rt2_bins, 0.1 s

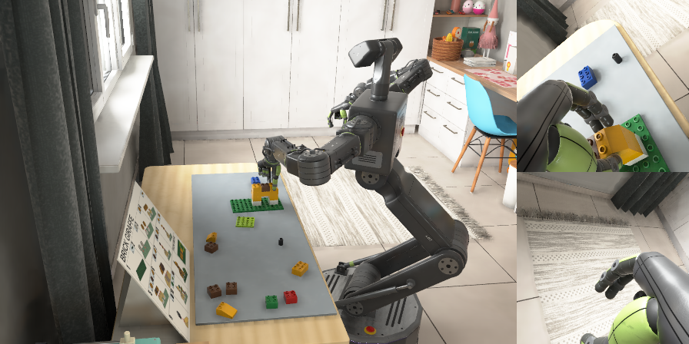R 300 -556 90, 0 2 -100, 97 -24 0, 50, tips 15 14 124, 24 79 125, 6 79 126, -10 40 66, -21 39 60. L 340 223 93, -1 -1 -100, -56 83 0, 31, tips 15 -22 124, 24 -69 125, 7 -69 125, -10 -43 56, -22 -42 51. Base. Camera -281 1856 911, 35 -84 -40, -92 -39 1

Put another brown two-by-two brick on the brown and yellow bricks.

0 128 128 128 128 128 128 124 128 128 128 128 128 128 128 128 128 128 128 128 128 128 128 129 137 135 128 128 132 127 128 128 128 128 128 128 127 126 128 128 127 130 127 129 130 128 128 128
